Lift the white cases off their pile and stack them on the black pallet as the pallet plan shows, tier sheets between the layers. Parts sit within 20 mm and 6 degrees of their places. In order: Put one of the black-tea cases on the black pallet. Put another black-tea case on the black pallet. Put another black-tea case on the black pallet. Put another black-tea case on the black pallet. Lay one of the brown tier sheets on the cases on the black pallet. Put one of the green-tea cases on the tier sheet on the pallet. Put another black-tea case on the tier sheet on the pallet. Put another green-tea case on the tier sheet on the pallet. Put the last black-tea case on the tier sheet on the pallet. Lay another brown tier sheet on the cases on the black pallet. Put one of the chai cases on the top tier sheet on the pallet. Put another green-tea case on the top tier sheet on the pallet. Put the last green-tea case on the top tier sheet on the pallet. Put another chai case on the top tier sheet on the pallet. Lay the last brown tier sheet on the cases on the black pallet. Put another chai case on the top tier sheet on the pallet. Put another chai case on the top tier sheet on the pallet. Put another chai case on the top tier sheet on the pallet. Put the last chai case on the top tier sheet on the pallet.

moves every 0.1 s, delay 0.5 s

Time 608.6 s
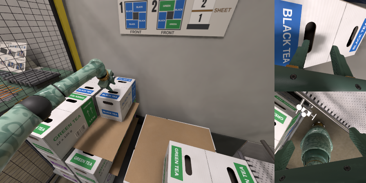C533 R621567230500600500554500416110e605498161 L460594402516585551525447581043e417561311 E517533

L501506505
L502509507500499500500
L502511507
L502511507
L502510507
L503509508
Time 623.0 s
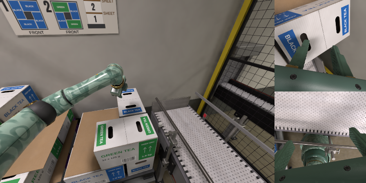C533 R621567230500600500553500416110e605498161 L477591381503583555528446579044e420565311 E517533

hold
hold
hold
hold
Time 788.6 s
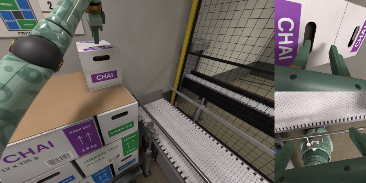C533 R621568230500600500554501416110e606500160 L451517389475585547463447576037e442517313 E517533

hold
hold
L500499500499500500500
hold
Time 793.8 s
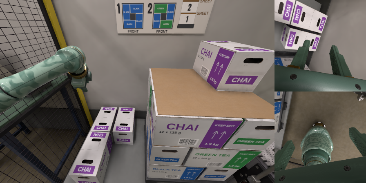C533 R621568230499600501554501416110e606500160 L433576368480583552493446584040e391551297 E517533

L494550478500502500500
L494550479
L494550479499502501500
L494551478
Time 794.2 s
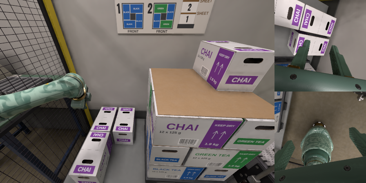C533 R621568230499600501554501416110e606500160 L430598358480583552496447585040e383556288 E517533

L494550478500502500500
L494550479500502500500
L494551480
L494551480500501501500
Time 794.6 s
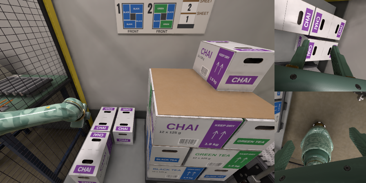C533 R621568230499600501554501416110e606500160 L428617350481583552497447585043e379559282 E517533

L493551481500502501500
L493551482
L494552483500501500500
L494551485500502500500e512523499
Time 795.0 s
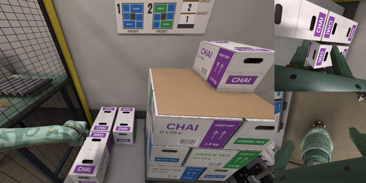C533 R621568230499600501554501416110e606500160 L425642340482583552500447585043e378564278 E517533

L493548489
L493544494
L494538502499500501500
L494530510
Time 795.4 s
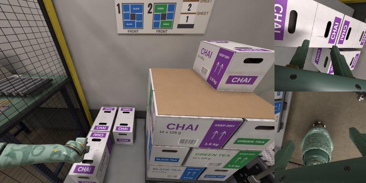C533 R621568230499600501554501416110e606500160 L422661333482583552502447585043e381573277 E517533

L495521512500500500500
L497515510
L498507507
hold
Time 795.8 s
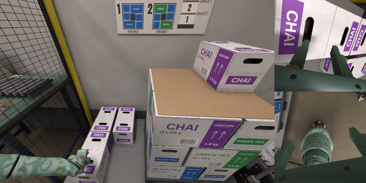C533 R622568230499600501554501416110e606500160 L419685329483583552504447585043e386584276 E517533

L500499500
hold
L500501500
L499505503
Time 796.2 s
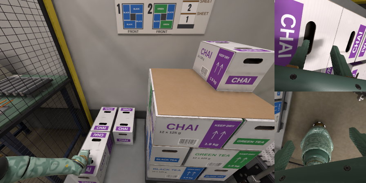C533 R621568230500600501554501416110e606500160 L418694334482583552504448585043e392590277 E517533

L499508505
L498510507501500499500
L498510507
L497510507500500500500
L498509508
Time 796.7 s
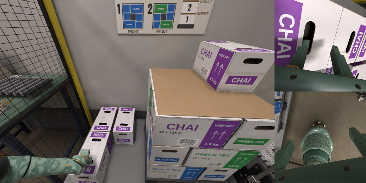C533 R622568230500600501554501416110e606500160 L418694334482583552504448585043e393591277 E517533

L498508508
L499507508501500500500
L498508508505500500500
L498508507509500500500
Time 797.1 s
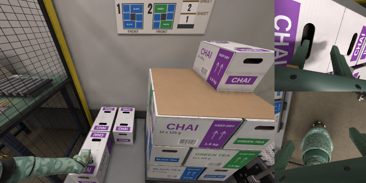C533 R621568230500600501554501416110e606500160 L417698337483583553504447585043e396594278 E517533

L497506506513500499500
L498503504515500499496
L499500501514500499500
L500498499512500499496
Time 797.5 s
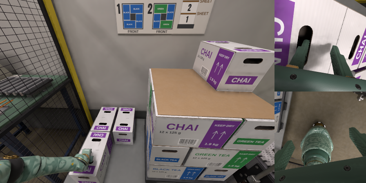C533 R621568230500600501554501416110e606500160 L416702340483583553504447585044e400596279 E517533

L500499499508500500500
L500498500504500500496
hold
L500498501503500500496
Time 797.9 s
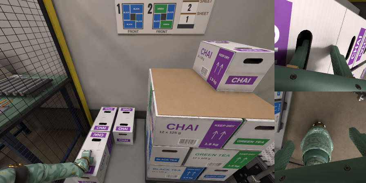C533 R621568230500600501554501416110e606500160 L415705343484573566503433574040e404603275 E517533

hold
hold
L500491500
L499482499e484489500
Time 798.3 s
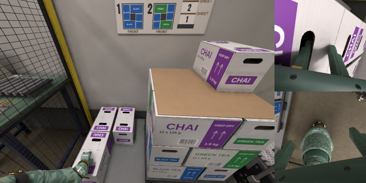C533 R622568230500600501554501416110e606500160 L415705343484567572503427568034e405605272 E517533

L499472497e476483500
L500465495
L501459494
L502455493
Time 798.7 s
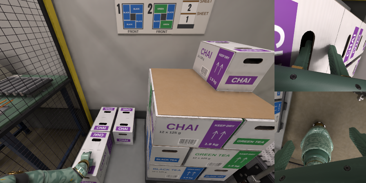C533 R621568230499600501554501416110e606500160 L415705343484567573503427568033e405605272 E517533

L504446492
L507442495
L509440500508501499500
L509439503e483473501
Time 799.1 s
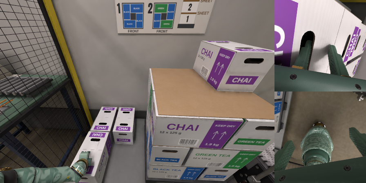C534 R622568230500600500554501416110e606500160 L415698339483569570503429571033e397599271 E517533

L510438504e485471503
L511436506507502499500e487470502
L512436509e489472501
L512437510508502499500e492474502
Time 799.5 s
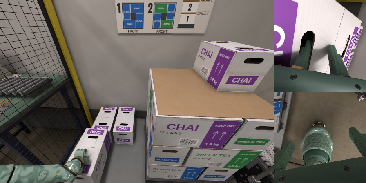C534 R622568230500600500554501416110e606500160 L417679334483570569503430571033e385587269 E517533

L513437512508502499500
L514437513507503499500
L515437514507503499500
L515438515508503499500
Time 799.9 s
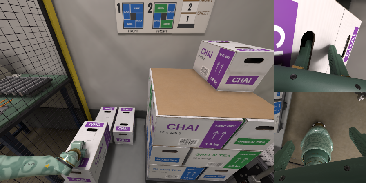C534 R621567230500600500554501416110e606500160 L420659334483570570504430571033e378574270 E517533

L516437517508503499500
L516436517508503499500
L515436517508504499500
L514437518509505499500
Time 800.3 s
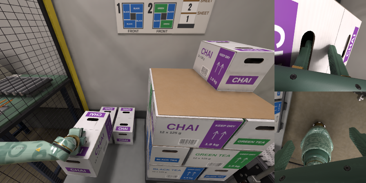C534 R622568230500600500554501416110e606500160 L425634337486570570506430571033e375563271 E517533

L513437518508506499500
L512437517508506499500
L510436517508506499500
L510436517508507499500
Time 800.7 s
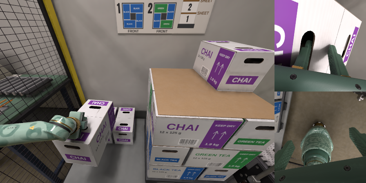C534 R622568230500600500554500416110e606500160 L431611343489570570508430571033e374557273 E517533

L509435516508508498500e505493510
L508435515508508498500e507493512
L507436515507508498500e509495515
L507437515507508498500e512494518
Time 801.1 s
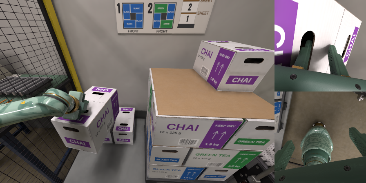C534 R622568230500600500554500416110e606500160 L436592349495570571514430570033e375554276 E517533

L507437515507509497500
L507436515507509497500
L506437515507510497500
L506440515506510497500
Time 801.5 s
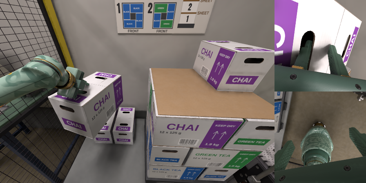C534 R622568230500600500554501416110e606500160 L440566357505570572523430567033e379553282 E517533

L506444514506511497500
L506450513505510497500
L505461509505508496500
L503472505505505496500
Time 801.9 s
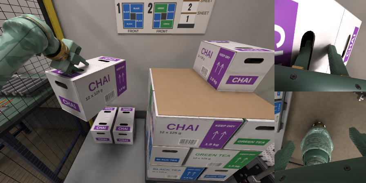C534 R621568230500600500554500416110e606500160 L442546363515570570532429563033e387549293 E517533

L501483501
hold
hold
L501493496503500497506
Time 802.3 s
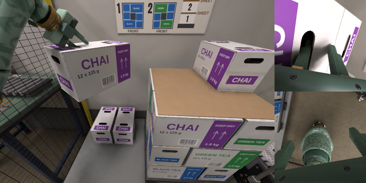C534 R622568230500600500554500416110e606500160 L445522371529569566544429555033e397541302 E517533

L500493496
L500493497503500498500 B502502494
B507505484
L502493498 B512508473
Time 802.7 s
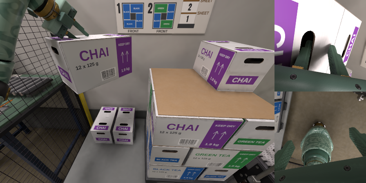C534 R622568230500600500554500416110e606500160 L445517374533568566546428552033e401538304 E517533

B516510462
L501494498 B520513453
B524515445
L500494497503501497500 B526516439
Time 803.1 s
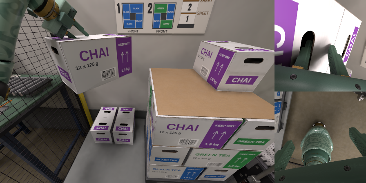C533 R622568230500600500554501416110e606500160 L445517374532568566546428552033e401538304 E517533

L501494498504501497500 B528517436
B528517435
B528517435
L501493495502500498500 B527516438
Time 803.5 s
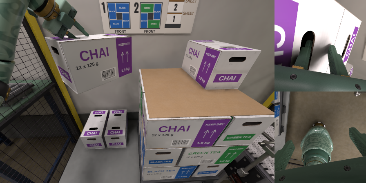C534 R621568230500600500554501416110e606500160 L446517374533567566546427551033e401538304 E517533

L501492496 B525515444
B521513451
B517511460
B513509470
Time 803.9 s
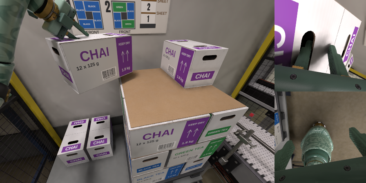C534 R622568230500600500554501416110e606500159 L446517374534565568545426550033e400539304 E517533

B508506481
hold
hold
hold
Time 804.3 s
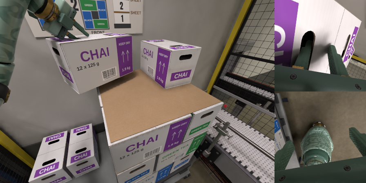C534 R621568230500600500554501416110e606500159 L446517374534566567545426550033e400539303 E517533

hold
L501494498504500497500
hold
L500492496503500497500
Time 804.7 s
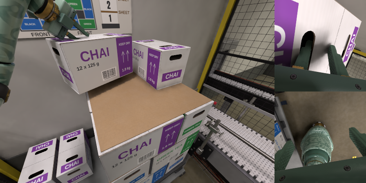C534 R621568230500600500554500416110e606500159 L446517374534566567545426550033e400539303 E517533

hold
hold
L501493497504500497500
L500493497502501498500
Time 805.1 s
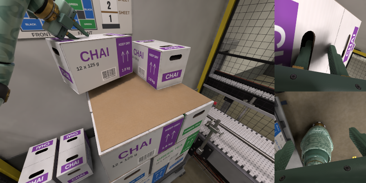C534 R622568230500600500554501416110e606500160 L446517374534566567545426550033e400539304 E517533

L500489500502504498500
L503484506503507498500
L506482513505511497500
L507486518503514497500
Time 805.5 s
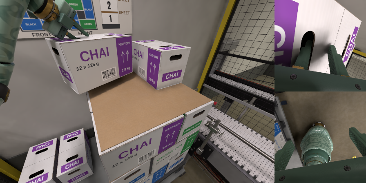C534 R622568230500600500554501416110e606500160 L446517374534565568545426550033e400539304 E517533

L506496519502515497500
L506506517502514497500
L504510511502510498500
L503508505501505498500
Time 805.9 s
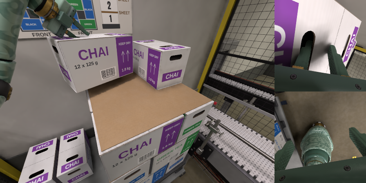C534 R622568230500600500554501416110e606500160 L446516375537567565548427548033e402538305 E517533

L501500500501502497500
L501494497
hold
hold
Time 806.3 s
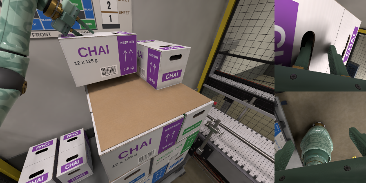C534 R621568230500600500554501416110e606500160 L449516384553565555558425533033e410536309 E517533

hold
hold
L500492496501500497500
L501490495
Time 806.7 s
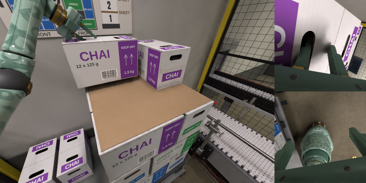C534 R621568230500600500554501416110e606500160 L449520387555566551560426531032e412537310 E517533

L501490495502500496500
hold
hold
hold
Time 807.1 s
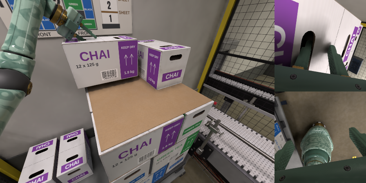C534 R622568230500600500554501416110e606500160 L449520386555566551560426531032e412537310 E517533

L505498499
L510503502
L514508504501500497500
L513509503
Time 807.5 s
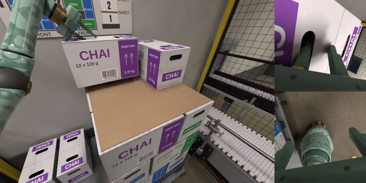C534 R621568230500600500554501416110e606500160 L450519386556566551560426531032e412537310 E517533

L509508501
L504506498502499497500
L501505497
L500502497
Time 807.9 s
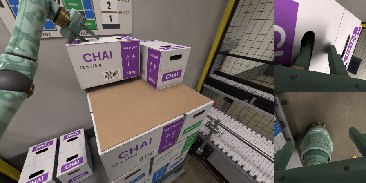C534 R622568230500600500554501416110e606500160 L452522388556565552559425530033e412539311 E517533

L500500497
hold
hold
hold
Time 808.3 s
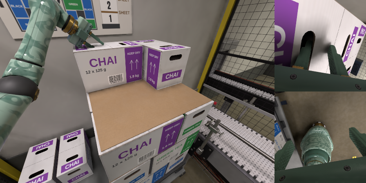C534 R621568230500600500554501416110e606500160 L456528389555566552559426532033e413543311 E517533

L502501498498501503510
L502498497497501505506
L499500496496501508500
L496498495495501510500
L492490490493500513500
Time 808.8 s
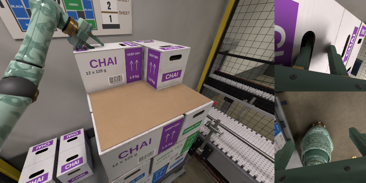C533 R621568230499600500554501416110e606500160 L456529389555566552559426532032e413544311 E517533

L487482486492500514500
L484472483495500510500
L480467481
L470474479500495501500
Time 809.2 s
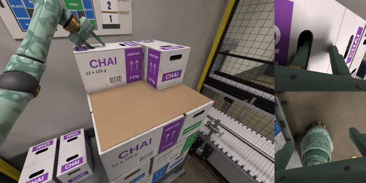C533 R622568230500600500554501416110e606500160 L456529389549573547566433535039e416540312 E517533

L459485478500490501500
L451498478500486501500
L448509478500484500500
L450521480499482500500
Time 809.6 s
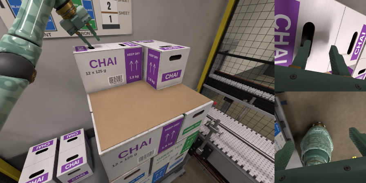C533 R621568230500600501554501416110e606500160 L450520383537583541575447540038e419527312 E517533

L454531484499481500500
L462541489499481500500
L471549492499482500500
L480553496499483500500
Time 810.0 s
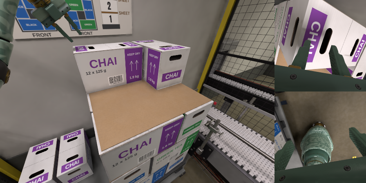C533 R621568230499600501554501416110e606500160 L433515374529583547568448551038e407525306 E517533

L486555499500484500500
L491555501500486500500
L494556501500487501500
L496556501500487500500
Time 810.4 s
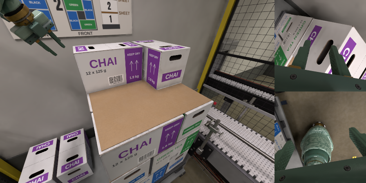C533 R621568230499600501554501416110e606500160 L415529368516583553551447568038e390536296 E517533

L497556500500487500500
L497556499500488500500
L497556499500488500500
L497555497500489500500
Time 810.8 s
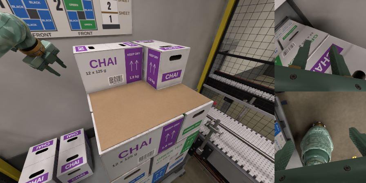C533 R621568230499600501554501416110e606500160 L410553368503583555535447578038e380545284 E517533

L496555494500489500503
L495555490500490500500
L494554486500491500500
L494553484500491500500
